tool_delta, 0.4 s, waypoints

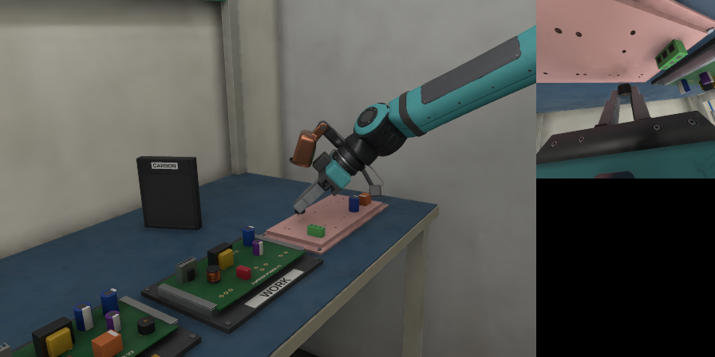R 56 334 938, -71 69 9, -12 0 -99, 21. Camera 391, -1 28 96, 100 4 0

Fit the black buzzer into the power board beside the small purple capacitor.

R478621499500500500494
